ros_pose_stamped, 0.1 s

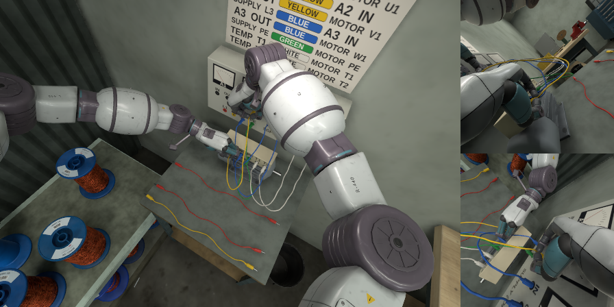R 849 37 290, 27 -41 -87, 1 91 -42, 0, tips 27 45 132, 28 66 134, 9 56 78. L 765 49 133, 26 -56 -79, 1 82 -58, 0, tips 28 -47 132, 28 -67 134, 8 -56 78. Base. Camera 336 -116 879, 49 20 -85, 49 -87 8
right_pose: {position: {x: 0.8494, y: 0.0367, z: 0.2902}, orientation: {x: -0.024, y: 0.968, z: -0.213, w: 0.134}}
right_gripper: {position: 0.0000}
right_thumb: {thumb_x: 0.0272, thumb_y: 0.0455, thumb_z: 0.1324}
right_index: {index_x: 0.0278, index_y: 0.0659, index_z: 0.1342}
right_middle: {middle_x: 0.0089, middle_y: 0.0562, middle_z: 0.0784}
left_pose: {position: {x: 0.7646, y: 0.0489, z: 0.1333}, orientation: {x: -0.034, y: 0.945, z: -0.300, w: 0.128}}
left_gripper: {position: 0.0000}
left_thumb: {thumb_x: 0.0276, thumb_y: -0.0471, thumb_z: 0.1316}
left_index: {index_x: 0.0279, index_y: -0.0673, index_z: 0.1342}
left_middle: {middle_x: 0.0085, middle_y: -0.0556, middle_z: 0.0785}
base: {forward: 0.0000, left: 0.0000, turn_left: 0.000}

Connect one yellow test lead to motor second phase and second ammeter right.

right_pose: {position: {x: 0.8622, y: 0.0357, z: 0.2844}, orientation: {x: -0.023, y: 0.968, z: -0.214, w: 0.128}}
right_thumb: {thumb_x: 0.0265, thumb_y: 0.0608, thumb_z: 0.1253}
right_index: {index_x: 0.0304, index_y: 0.0539, index_z: 0.1271}
right_middle: {middle_x: 0.0089, middle_y: 0.0562, middle_z: 0.0782}
left_pose: {position: {x: 0.7772, y: 0.0498, z: 0.1319}, orientation: {x: -0.034, y: 0.946, z: -0.299, w: 0.124}}
left_thumb: {thumb_x: 0.0263, thumb_y: -0.0607, thumb_z: 0.1255}
left_index: {index_x: 0.0304, index_y: -0.0558, index_z: 0.1273}
left_middle: {middle_x: 0.0085, middle_y: -0.0556, middle_z: 0.0783}
base: {forward: -0.0001, left: 0.0000, turn_left: 0.000}
